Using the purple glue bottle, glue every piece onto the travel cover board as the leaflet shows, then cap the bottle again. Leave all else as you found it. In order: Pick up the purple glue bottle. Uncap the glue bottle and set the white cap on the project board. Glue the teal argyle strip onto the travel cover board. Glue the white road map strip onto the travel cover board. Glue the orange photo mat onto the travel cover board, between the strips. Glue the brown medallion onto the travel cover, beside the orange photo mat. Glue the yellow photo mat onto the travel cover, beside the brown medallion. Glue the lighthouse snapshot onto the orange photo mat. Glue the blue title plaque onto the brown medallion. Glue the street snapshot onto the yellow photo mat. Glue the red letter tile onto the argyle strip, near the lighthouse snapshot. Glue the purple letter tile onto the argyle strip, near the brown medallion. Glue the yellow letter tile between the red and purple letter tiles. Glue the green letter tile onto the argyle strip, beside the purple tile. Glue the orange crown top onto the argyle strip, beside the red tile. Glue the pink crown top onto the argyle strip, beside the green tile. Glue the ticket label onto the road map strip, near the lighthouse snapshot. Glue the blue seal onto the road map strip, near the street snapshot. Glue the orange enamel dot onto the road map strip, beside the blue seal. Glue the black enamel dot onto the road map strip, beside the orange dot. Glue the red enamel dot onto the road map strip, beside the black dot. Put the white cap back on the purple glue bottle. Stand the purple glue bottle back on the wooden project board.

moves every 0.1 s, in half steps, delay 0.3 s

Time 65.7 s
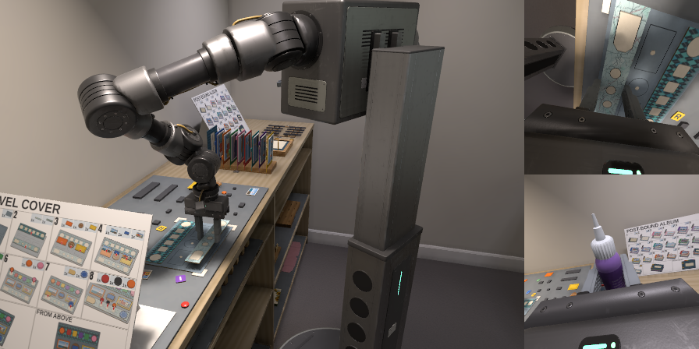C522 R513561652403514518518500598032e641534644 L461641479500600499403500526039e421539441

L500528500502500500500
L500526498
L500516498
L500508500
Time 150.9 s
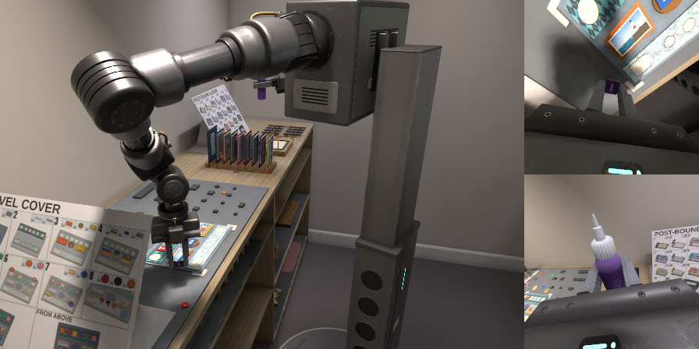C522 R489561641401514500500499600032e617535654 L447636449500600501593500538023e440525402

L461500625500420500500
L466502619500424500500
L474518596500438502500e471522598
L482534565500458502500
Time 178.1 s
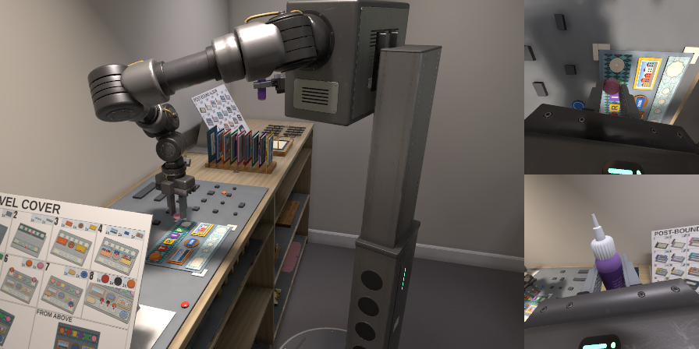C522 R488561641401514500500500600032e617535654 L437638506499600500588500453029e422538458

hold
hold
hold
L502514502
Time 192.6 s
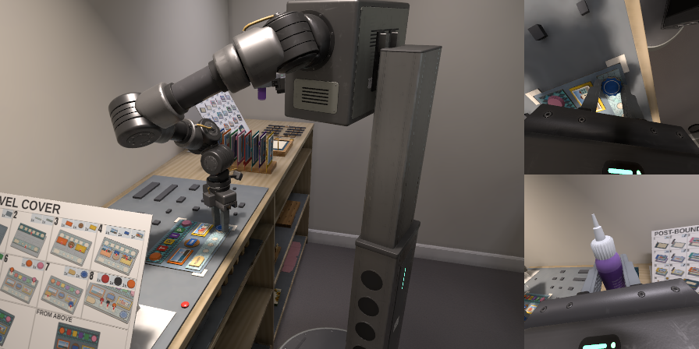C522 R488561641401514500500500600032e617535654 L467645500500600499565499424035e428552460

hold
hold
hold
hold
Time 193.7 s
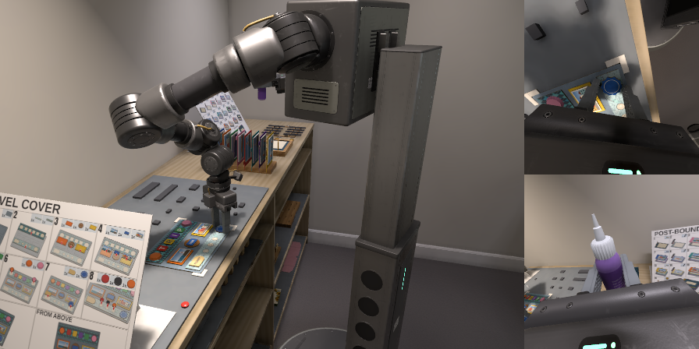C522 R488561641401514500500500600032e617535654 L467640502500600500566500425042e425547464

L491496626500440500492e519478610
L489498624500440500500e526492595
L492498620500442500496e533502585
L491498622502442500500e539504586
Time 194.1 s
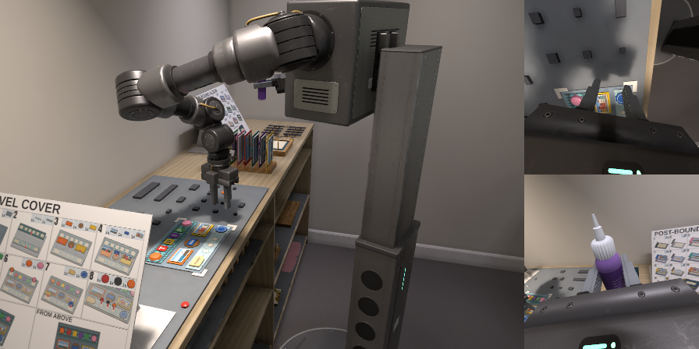C522 R488561641401514500500500600032e617535654 L466634523500600499588499453034e426539488

L491500622502442502500
L489500624500442502500
L492498616500446500500
L496498572502466500500
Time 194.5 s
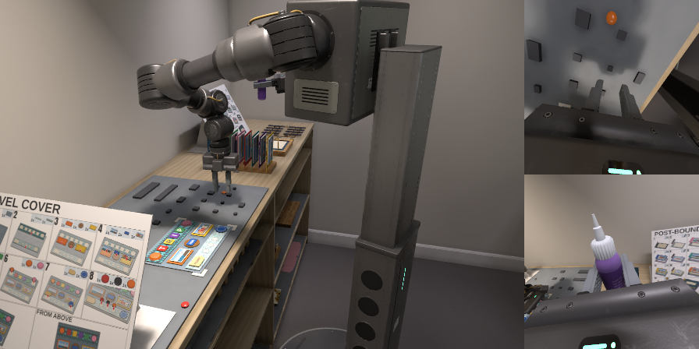C522 R488561641401514500500500600032e617535654 L464634549501600500600499495030e435540506

L498500524
hold
hold
hold
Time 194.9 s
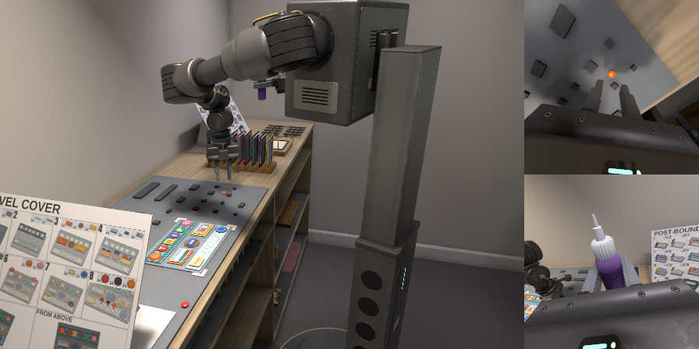C522 R489561642401514500500500600032e617535654 L463634569501600499596499527030e442540517

hold
L502542500500500502500
L502578498
L500570496
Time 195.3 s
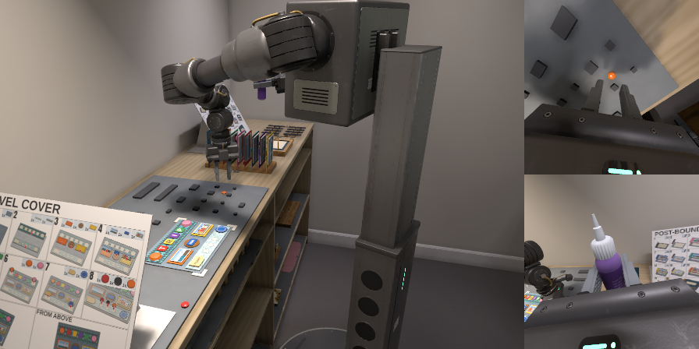C522 R488561641401514500500500600032e617535654 L462634568501600500596499526030e442540517

L498540498
L500518498
hold
L500502500
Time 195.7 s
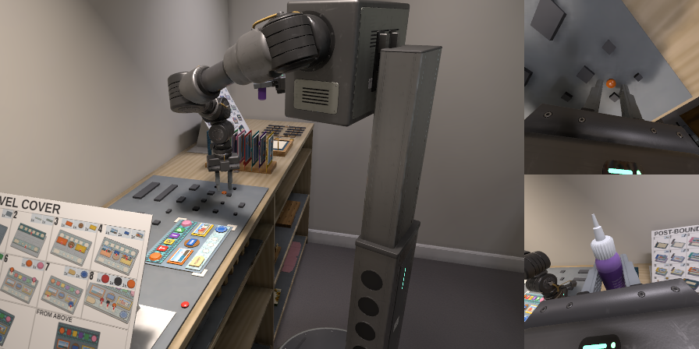C522 R488561641401514500500500600032e617535654 L462646569500600500596500526030e447548518

hold
L500500500500502500485
hold
hold
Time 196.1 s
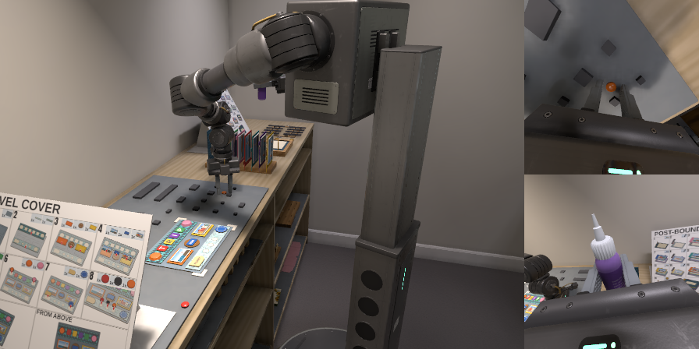C522 R488561641401514500500500600032e617535654 L463647568500600500596500526030e447549518

hold
L500502498500498502497
hold
L500502500500500500500
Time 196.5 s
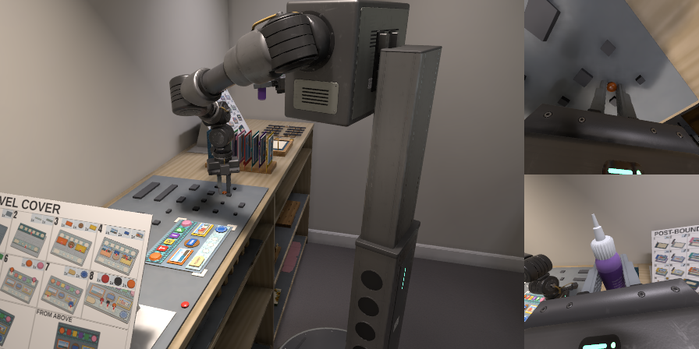C522 R488561641401514500500500600032e617535654 L463647569500600500597500525017e447548518

hold
hold
L499458486
L501420468
L498430430e440454447
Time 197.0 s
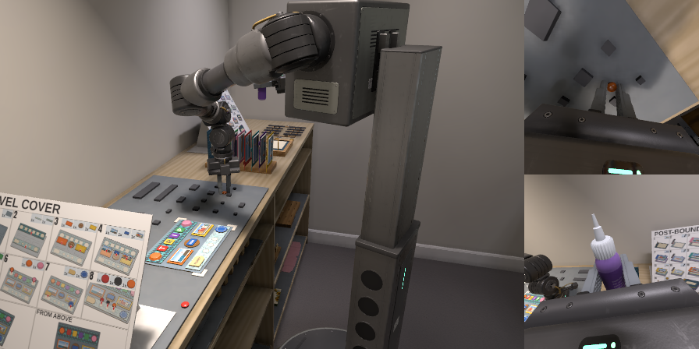C522 R488561641401514500500500600032e617535654 L463647568499600500597500526017e447548518

L502468390e438466426
L503492368e444484411
L504498364
L501500368
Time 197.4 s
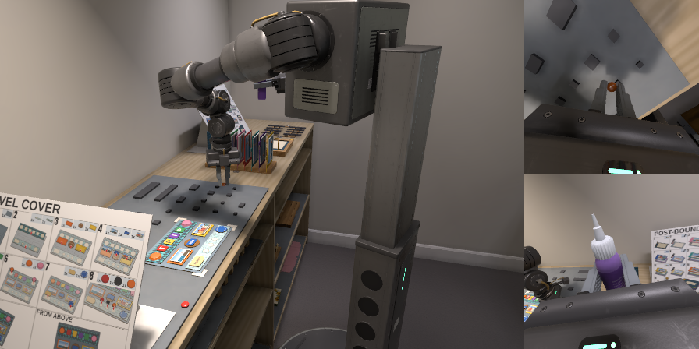C522 R488561642401514500500500600032e617535654 L463636558499600500597501526017e436540507

L503502370
L505502368
L503500368
L501500368
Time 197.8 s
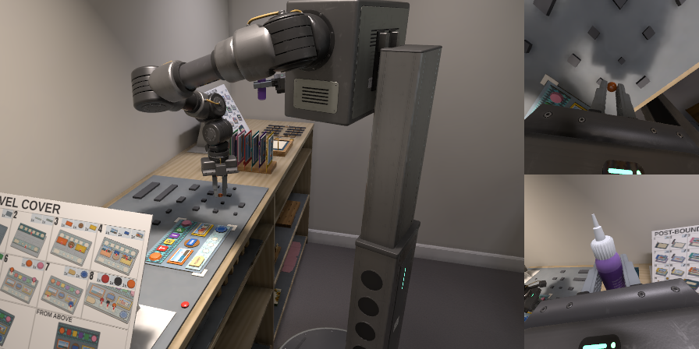C522 R488561641401514500500500600032e617535654 L463635530499600501597501526017e426541485

L503504374
L503522394
L503536420
L502528456498500500500
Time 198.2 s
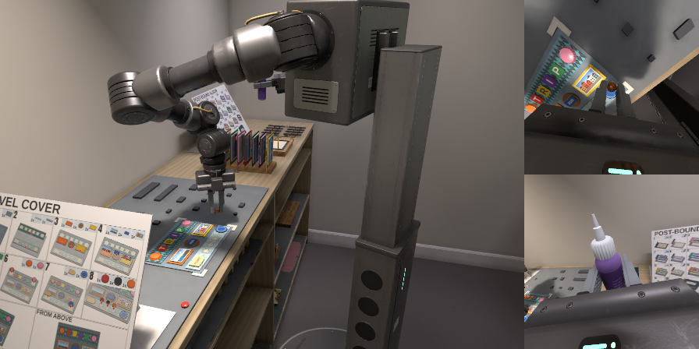C522 R488561641401514500500500600032e617535654 L464635499499600501597501526017e423541460

hold
hold
hold
hold
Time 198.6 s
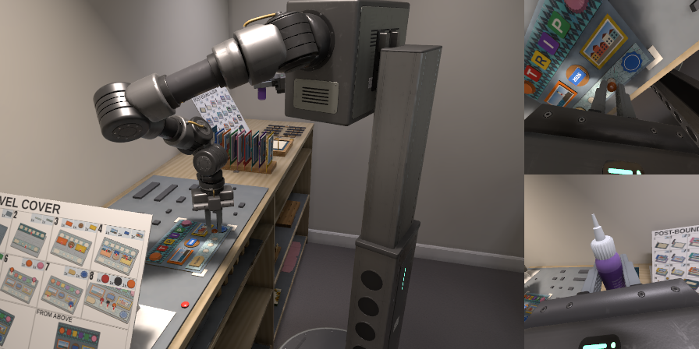C522 R488561641401514500500500600032e617535654 L464641487499600500597501526017e425544447

hold
L500514496
L500528496
L500526496502500498500
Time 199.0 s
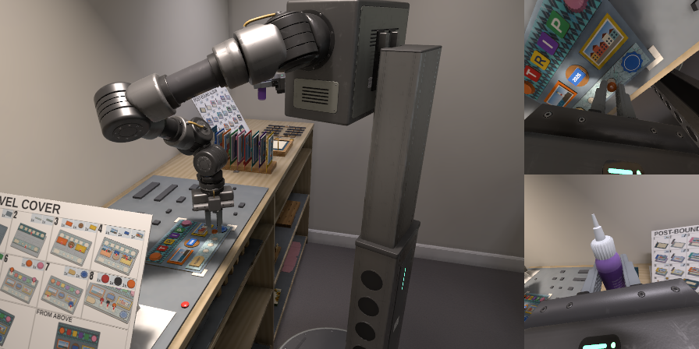C522 R488561641401514500500500600032e617535654 L464640488500600500597501526017e425544448

L500516500
L500510500
L502504500500500500507
hold
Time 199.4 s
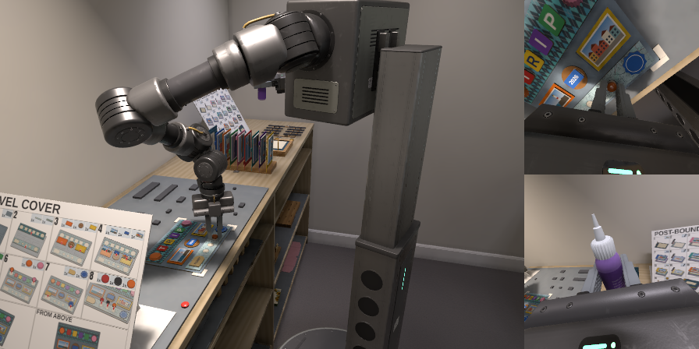C522 R488561641401514500500500600032e617535654 L464645487500600500597500526017e427547445

hold
hold
hold
hold
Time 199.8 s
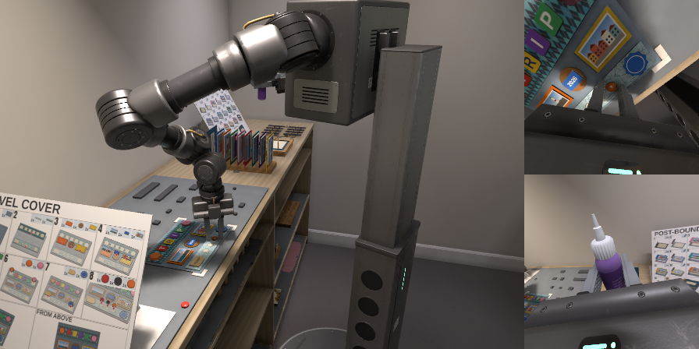C522 R488561641401514500500500600032e617535654 L464646487500600500597500526024e427547445

L492460495
L479424490500496500500
L444434477500480500500
L413468462498466500500
L396490453500460500500
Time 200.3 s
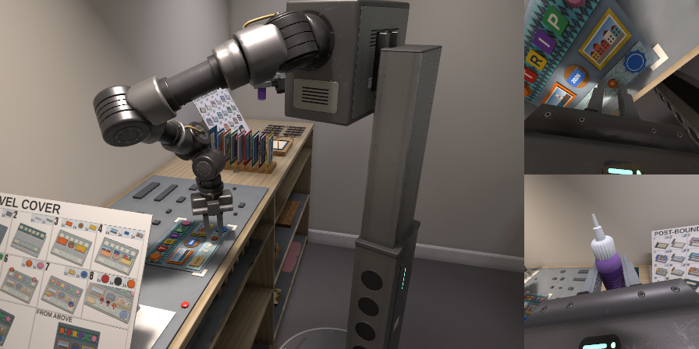C522 R488561641401514500500500600032e617535654 L462638486500600501596500527024e425542444

L390498452500458500503
L390500450500458500500
L394498455500462500500
L393498457500462502500
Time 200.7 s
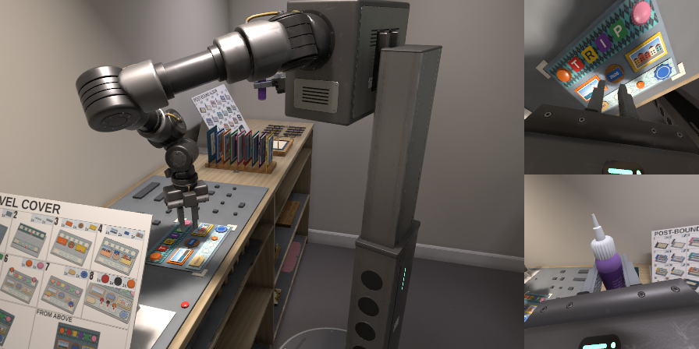C522 R488561641401514500500500600032e617535654 L442634478500600500585500552024e427532427

L394500455500462502505
L394500453500460502500e501486492
L392500452500460502500
L392500454500460500500
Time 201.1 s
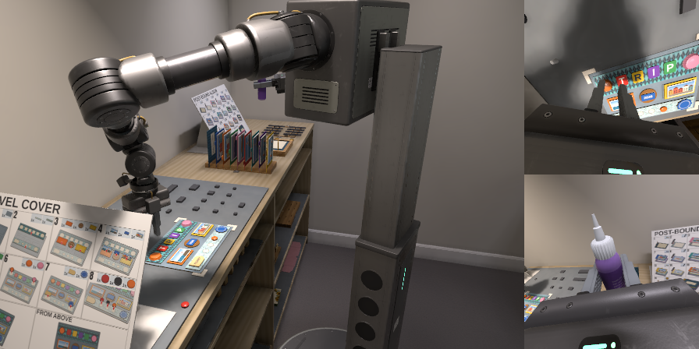C522 R488561641401514500500500600032e617535654 L419634468500600500567500574029e430528420

L394500455500462500500
L394498455500462502500
L401498457498464502500
L438500473498476502500
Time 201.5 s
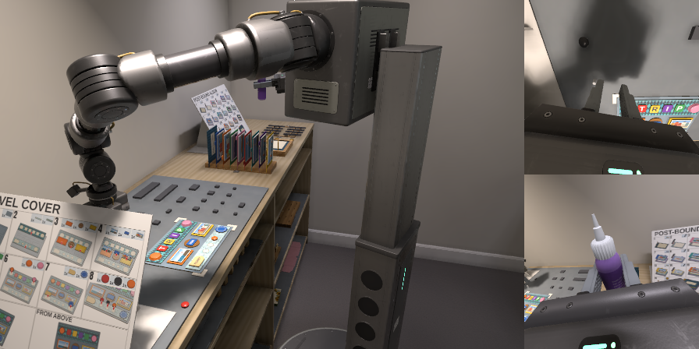C522 R488561641401514500500500600032e617535654 L393634457500600501539499592029e428527422

L477500490
hold
hold
hold
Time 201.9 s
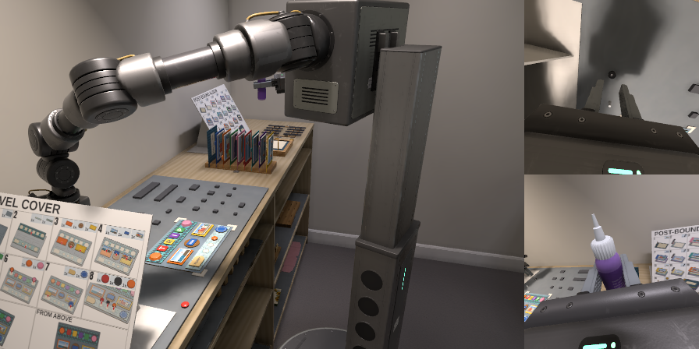C522 R488561641401514500500500600032e617535654 L382634452500600500525500597029e426529428

hold
L498544504
L498580504500500498500
L500570502
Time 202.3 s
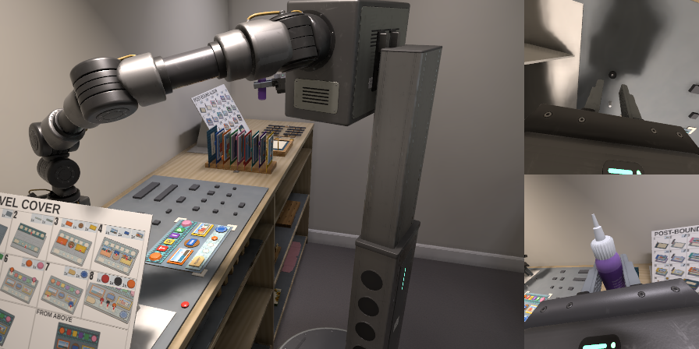C522 R488561641401514500500500600032e617535654 L382634452499600500526500597029e426529427

L500538500
L502516500
L502508498
hold
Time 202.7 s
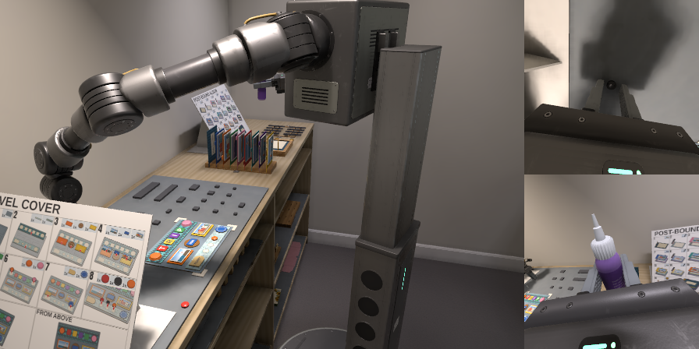C522 R488561641401514500500500600032e617535654 L381647453501600500526500597029e426538435

hold
L500502500
L500502500500500500486
hold
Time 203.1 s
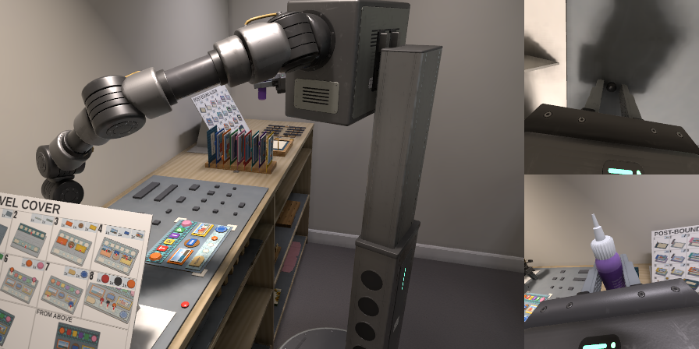C522 R489561641401514500500500600032e617535654 L382647453500600500526500597029e426539435

hold
L500502500500500500496
hold
hold
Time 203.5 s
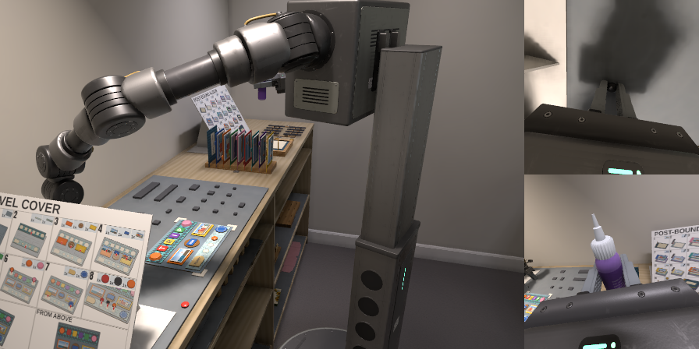C522 R488561641401514500500500600032e617535654 L382647453500600500526500597017e426539435

L508460503
L523424508500504500500
L557432519500520500500
L594464530500538498500e513462447
L613486538500546498500
L615496540500544498500
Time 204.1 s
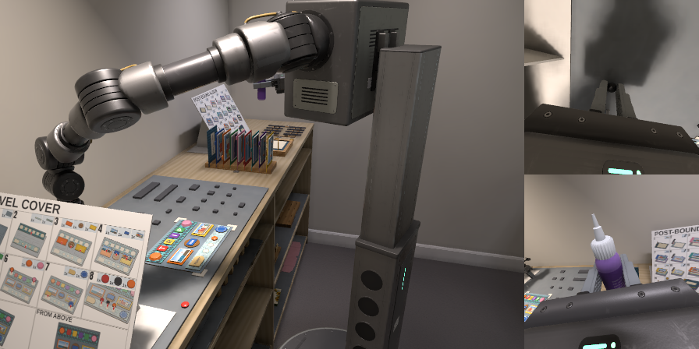C522 R488561641401514500500500600032e617535654 L385638454499600500528500596017e427531426

L613500540502542498500
L611500538502542498500
L615500540500544498500
L615500538500544498500
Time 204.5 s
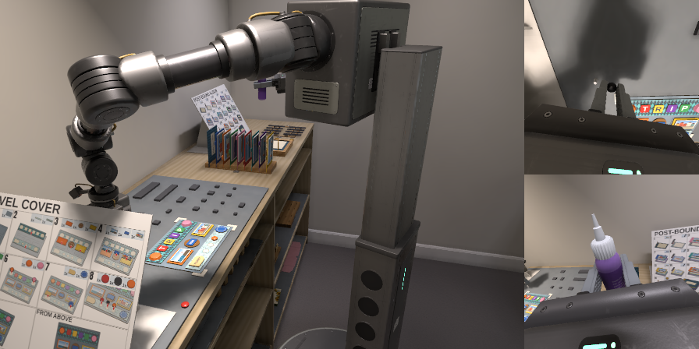C522 R488561641401514500500500600032e617535654 L411635463500600500560500580017e430528418

L613500538500542500500e492516525
L611500540500542500500e487520539
L611500540500542498500e485528555
L607504537500540498500
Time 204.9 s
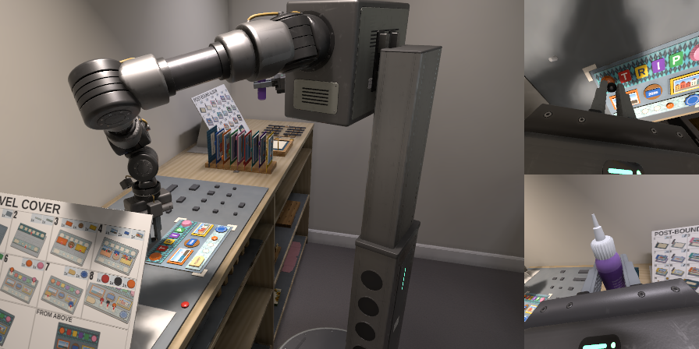C522 R488561641401514500500500600032e617535654 L432635470500600500580500560017e429530421

L592522530500534500500
L566536522500524500500
L537528511500512498500
hold
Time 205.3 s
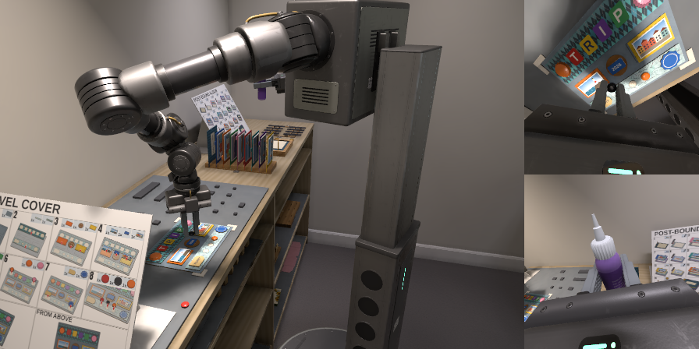C522 R488561641401514500500500600032e617535654 L455636478500600500594500534017e427538433

L500502500
hold
L500502500
L498514500500500502500
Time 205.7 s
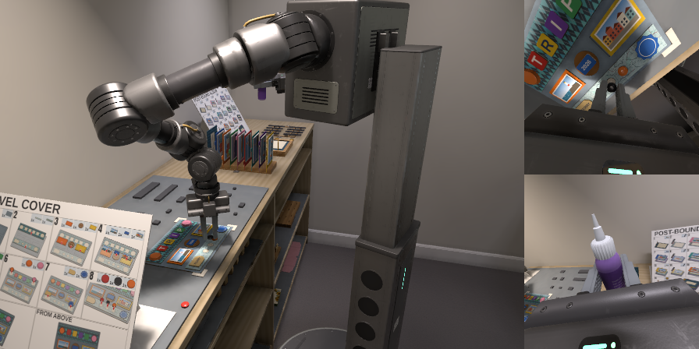C522 R488561641401514500500500600032e617535654 L462641480501600500597499526017e427543436

L498526498
L500524498
L500516500
L500508500
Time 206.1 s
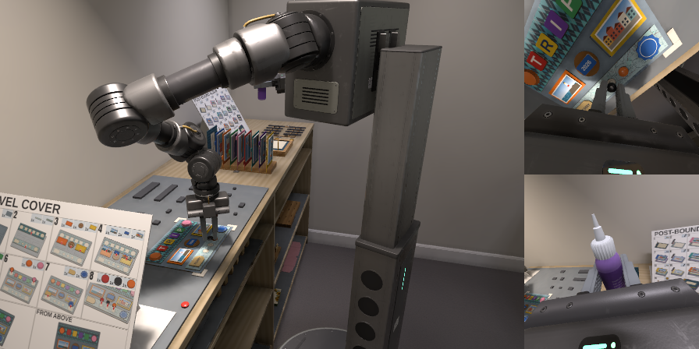C522 R488561641401514500500500600032e617535654 L462643480500600500597500526017e428544436

L500504500500500500510
L502502500500500500507
hold
hold
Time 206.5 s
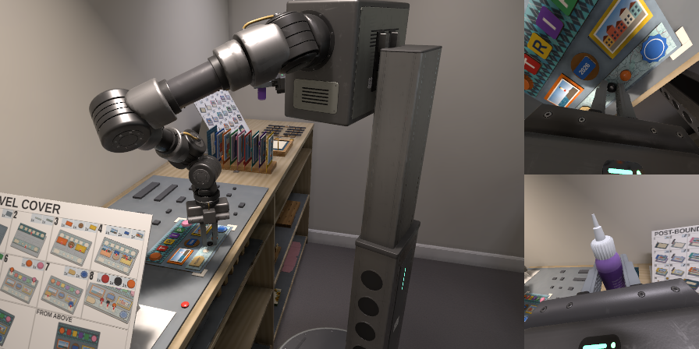C522 R488561641401514500500500600032e617535654 L462646480500600500597500526021e428546436

hold
hold
hold
hold
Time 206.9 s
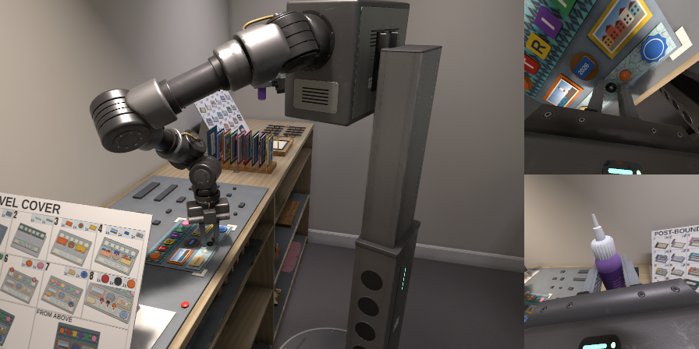C522 R488561641401514500500500600032e617535654 L462646480500600500597500526024e428546436

L500454498
L500414498
L498432500e481454508
L500476500e491482509
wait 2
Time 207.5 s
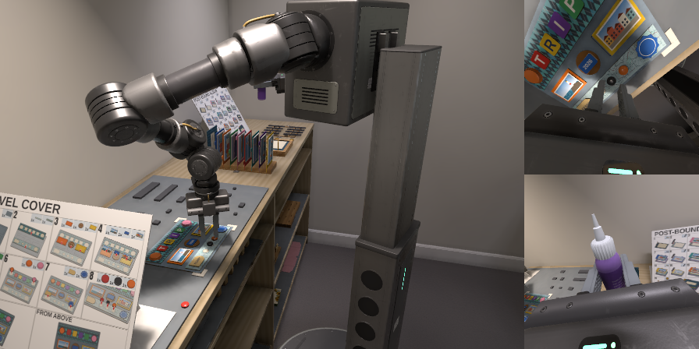C522 R488561641401514500500500600032e617535654 L462635480500600501597500526024e426539436

hold
B500500504
B500500512
B500500522
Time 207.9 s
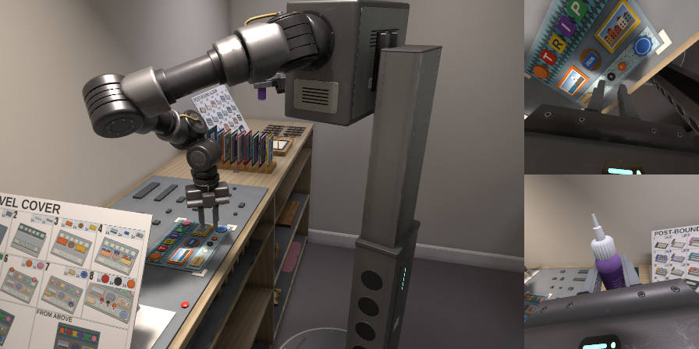C522 R488561641401514500500500600032e617535654 L462634480500600500597500526024e426538437

R498500498 L498500498 B500500532
B500500540
R496498496 B500500547
L500500498 B500500554
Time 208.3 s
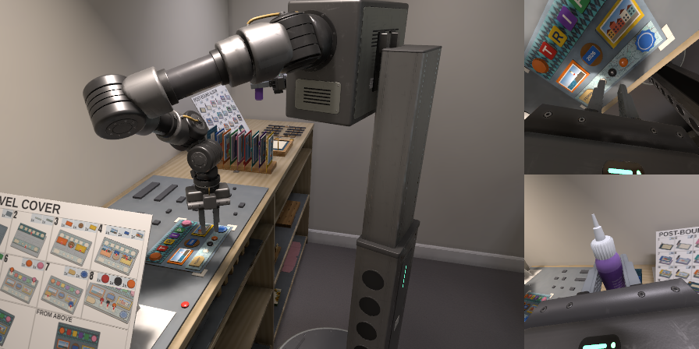C522 R482561638401514496496500600032e608535657 L463634475500600500595500530024e430538429

L502500498 B500500561
R500500500 B500500568
R498500498 B500500572
B500500576
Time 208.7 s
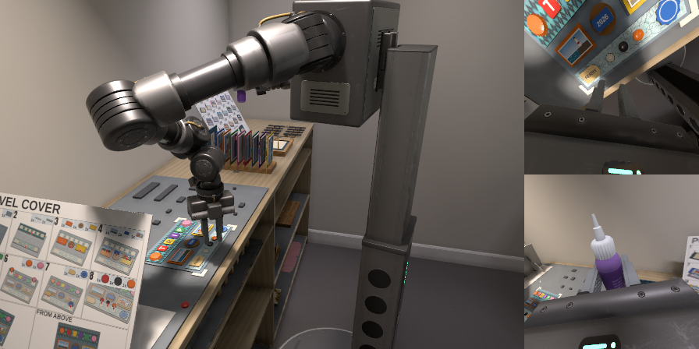C522 R463561623403514481481500598032e582535662 L468634460500600500590500544024e444538408

L500500498 B500500579
B500500581
B500500582
B500500581
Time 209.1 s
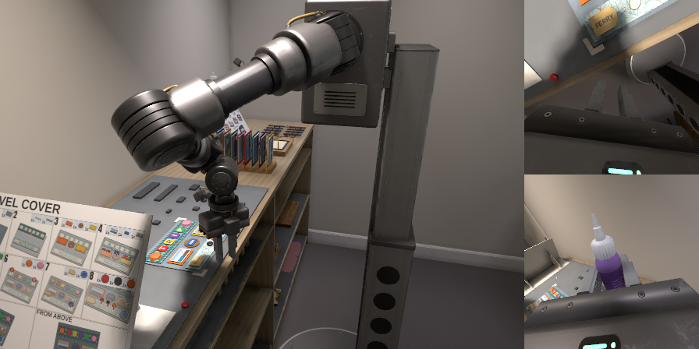C522 R439561598409514460460500592032e546536662 L480634440500600500578500563024e469538383

B500500580
B500500578
B500500576
B500500571
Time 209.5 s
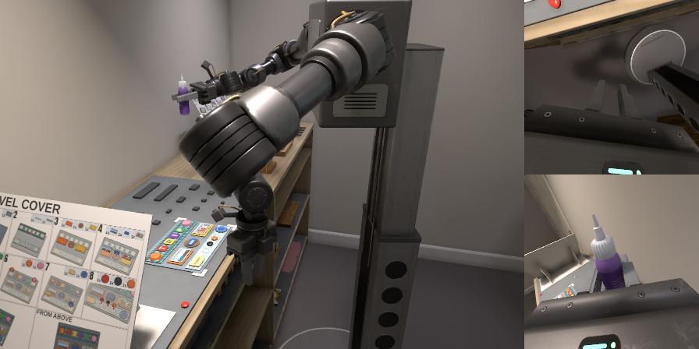C522 R420561564422514439438500579032e508536653 L499634421500600500560500580024e501538363

B500500566
B500500561
B500500554
B500500546
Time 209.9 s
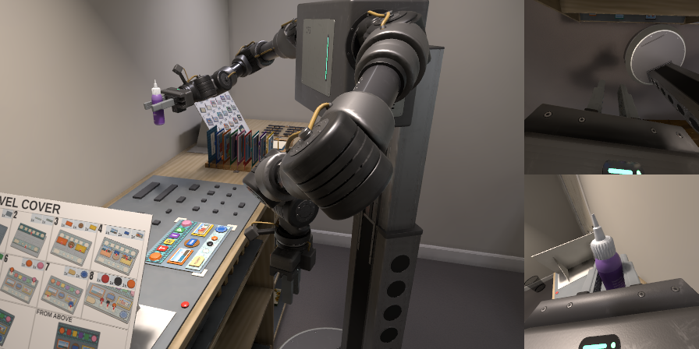C522 R410561530437514423422500563032e477536637 L519634409500600500540500591024e534538353

B500500539
R502500504 L498500502 B500500530
B500500521
B500500512
